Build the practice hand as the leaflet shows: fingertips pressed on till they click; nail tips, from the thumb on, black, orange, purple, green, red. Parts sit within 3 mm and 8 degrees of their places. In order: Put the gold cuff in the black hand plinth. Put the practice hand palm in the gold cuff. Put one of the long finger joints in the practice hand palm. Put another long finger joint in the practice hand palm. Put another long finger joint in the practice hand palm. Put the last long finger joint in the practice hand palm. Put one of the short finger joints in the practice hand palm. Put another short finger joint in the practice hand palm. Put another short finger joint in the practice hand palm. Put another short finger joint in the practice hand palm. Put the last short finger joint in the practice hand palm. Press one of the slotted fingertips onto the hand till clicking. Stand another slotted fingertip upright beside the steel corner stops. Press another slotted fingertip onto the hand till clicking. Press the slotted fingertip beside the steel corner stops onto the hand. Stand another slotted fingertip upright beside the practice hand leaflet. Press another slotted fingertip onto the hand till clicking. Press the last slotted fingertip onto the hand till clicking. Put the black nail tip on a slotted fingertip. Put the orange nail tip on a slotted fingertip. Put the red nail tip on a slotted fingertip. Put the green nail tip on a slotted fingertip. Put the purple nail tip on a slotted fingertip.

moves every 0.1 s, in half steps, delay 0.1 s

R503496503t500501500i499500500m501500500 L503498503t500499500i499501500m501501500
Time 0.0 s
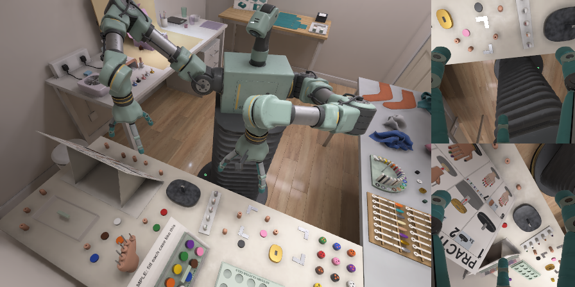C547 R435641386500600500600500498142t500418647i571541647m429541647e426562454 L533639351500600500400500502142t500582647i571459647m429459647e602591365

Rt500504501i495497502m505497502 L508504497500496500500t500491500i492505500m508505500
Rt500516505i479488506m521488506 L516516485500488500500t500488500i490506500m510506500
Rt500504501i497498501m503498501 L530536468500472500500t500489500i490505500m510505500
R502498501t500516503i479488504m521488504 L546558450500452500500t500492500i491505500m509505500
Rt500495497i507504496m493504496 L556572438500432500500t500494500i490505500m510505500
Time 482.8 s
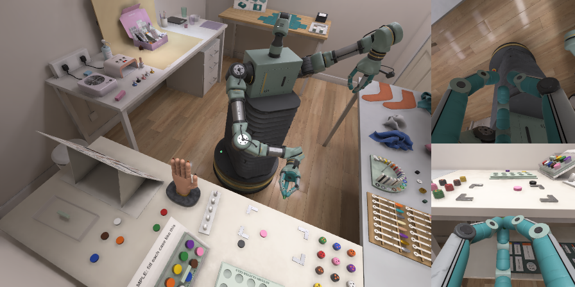C547 R591707369461508408421550537000t500493646i507503647m492505647e544695436 L672631466500600500459500409013t500515647i512493647m487493647e711593521

hold
hold
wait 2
R499494502498500499500
R498486499
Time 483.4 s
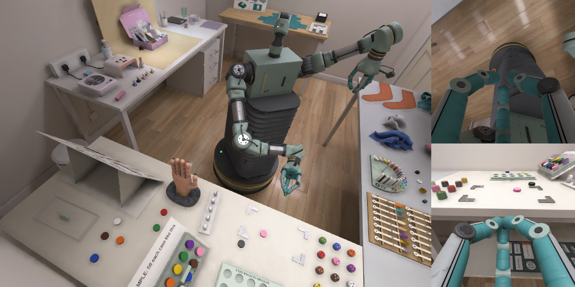C547 R591705371461508408422550537000t500493646i507503647m492505647e545695436 L672631466500600500459500409013t500515647i512493647m487493647e710593521

R497466495494500498500
R496440489493500496500
R493410483488500495500e494464479
R493376483482500493500e495452472
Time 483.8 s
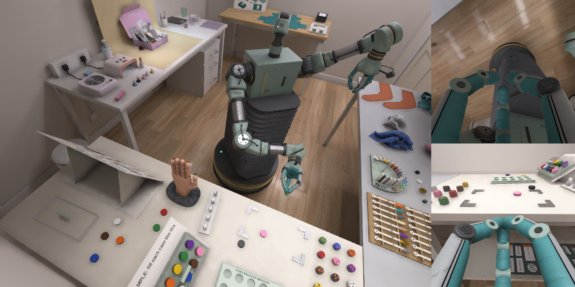C547 R591701370461506408422551536000t500493646i507503647m492505647e545694436 L672631466500600500459500409013t500515647i512493647m487493647e710593521

R492348485475504489500e499444470
R491336492472506486500e509446474
R490340502469510487500e520454480
R492352512469514487500e530462486
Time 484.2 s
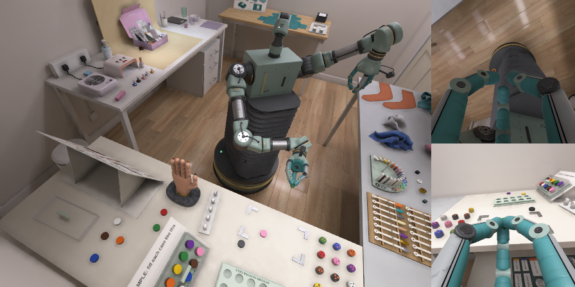C547 R591679367460497408426559531000t500493646i507503647m492505647e545686431 L672631466500600501459500409013t500515647i512493647m487493647e710593521

R491364519468518488500e538470493
R492370525465520488500e548474496
R492374530464524490500e552476500
R491376538461528490500e558476503
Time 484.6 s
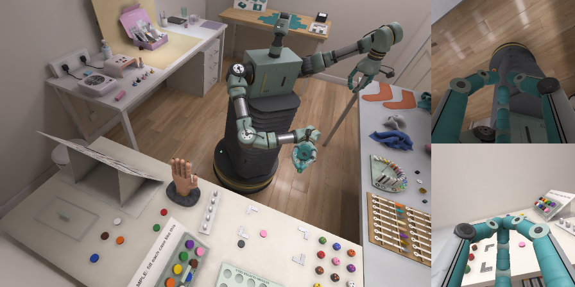C547 R589656369452485414433569526000t500493646i507503647m492505647e550681430 L672631466500600500459500409013t500515647i512493647m487493647e710593521

R492380543455534491500e564472505
R489386549453538491500e566468506
R490390555450540494500e566464506
R490394560447544497500e563460507
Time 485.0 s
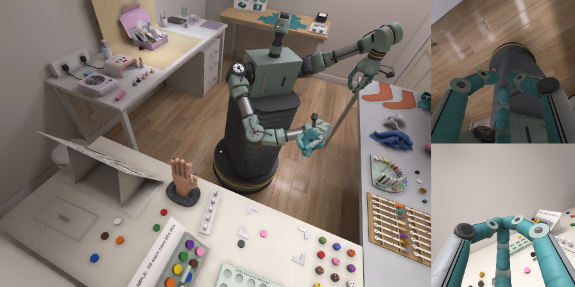C547 R588636376436470429441579519000t500493646i507503647m492505647e560677431 L672631466500600500459500409013t500515647i512493647m487493647e710592521

R490400563445548500500e559458508
R492406567444550504500e554454507
R492412570444550510500e546454505
R493418573446550514500e534458503
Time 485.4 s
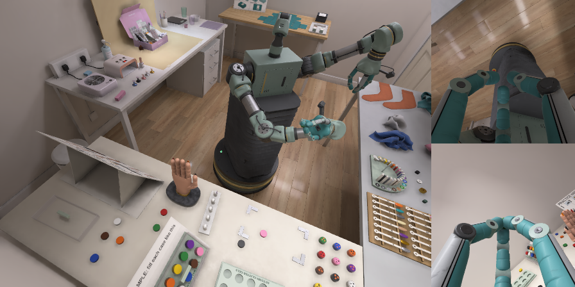C547 R586619386421453460446584509000t500493646i507503647m492505647e570671432 L672631466500600500459500409013t500515647i512493647m487493647e710593521

R492422577446552517500e524456500
R493426581448554521500e510458495
R491424593445558527500e485456484
R490424610444566534500e448456471
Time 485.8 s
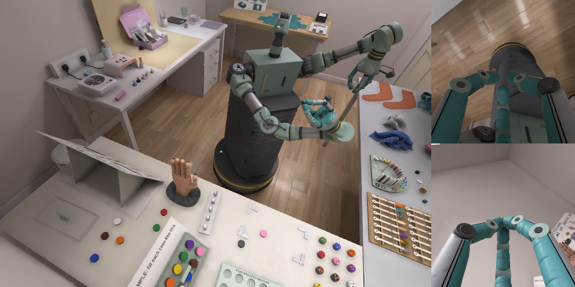C547 R585606400420440500440580500000t500493646i507503647m492505647e574664432 L672631466500600501459500409013t500515647i512493647m487493647e710592521

R489428620446566538500e409452461
R489442620455560537500e386446457
R491460608463550534500e377446465
R492472598471542530500e384442472
